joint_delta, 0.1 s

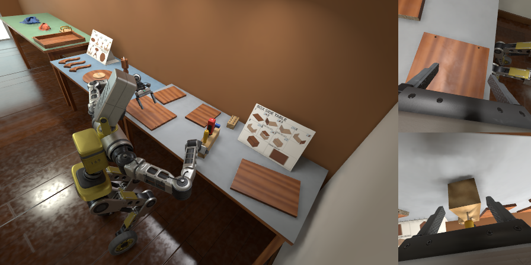R joints 95 66 -97 115 -107 50 -152, 512 -218 816, 57 31 -76, -47 88 0, 92. L joints 100 80 -91 97 -56 81 -61, 423 329 866, 12 -57 -81, -98 -21 0, 110. Torso joints 227. Base. Camera -114 -899 1780, 49 56 -66, 80 -59 9

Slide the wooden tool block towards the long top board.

R468460491458470471512497 B500500500
